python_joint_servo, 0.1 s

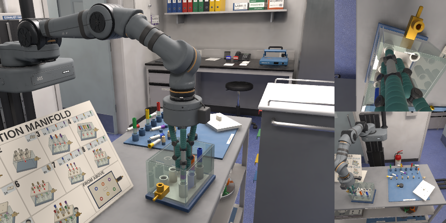R joints 16 -10 75 46 -19 69 12, 713 -92 111, 0 1 -100, -61 -79 -1, 15. Torso joints 940. Base. Camera 965 -757 509, -39 87 -31, 92 40 -3
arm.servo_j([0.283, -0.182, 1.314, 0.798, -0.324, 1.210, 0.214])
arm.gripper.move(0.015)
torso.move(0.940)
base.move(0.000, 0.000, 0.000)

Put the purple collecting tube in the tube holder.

arm.servo_j([0.283, -0.182, 1.316, 0.799, -0.323, 1.207, 0.215])
arm.gripper.move(0.030)
